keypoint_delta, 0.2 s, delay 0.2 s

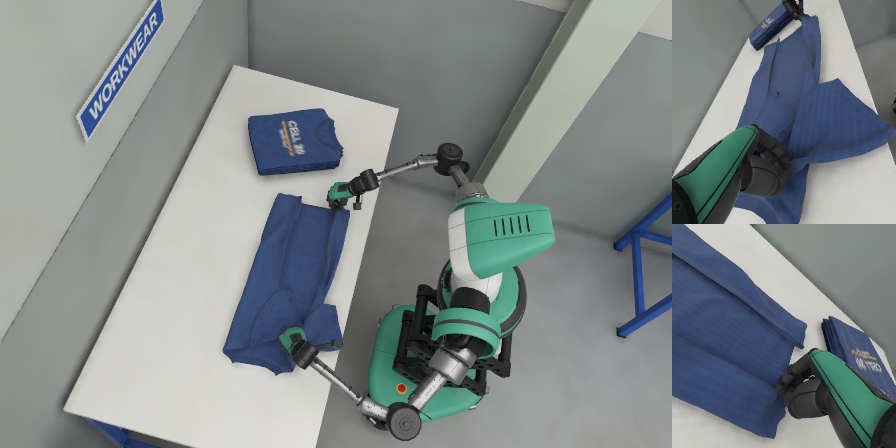R 219 1753 1146, 9 100 -2, -97 9 25, 0, tips 12 49 121, 22 53 125, 3 55 126, -12 47 122, -28 49 109. L 88 1753 600, 2 100 -7, 32 -8 -95, 0, tips 17 -47 121, 20 -60 126, 3 -56 125, -12 -52 122, -28 -54 109. Base. Camera 2623, 10 85 52, 99 -12 0

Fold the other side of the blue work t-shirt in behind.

R500500500t507519489i498484493m502490495r500500500l500500500 L506515496501500502501499502t501480490i500519493m501507496r500500500l500499500 B500500500
